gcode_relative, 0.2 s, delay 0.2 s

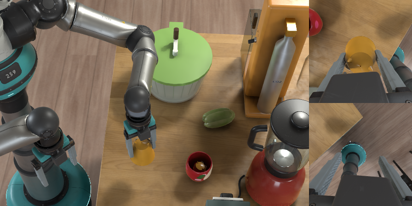R 397 -68 282, 0 0 -100, 0 -100 0, 80. L 425 186 137, 8 -2 -100, -29 -96 -1, 60. Camera 995 -283 1418, -43 39 -82, 67 74 0

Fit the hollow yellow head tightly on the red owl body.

T2 G91 G1 X32.6 Y32.6 Z-1.3 A0.0 B0.0 C0.0 S58.0
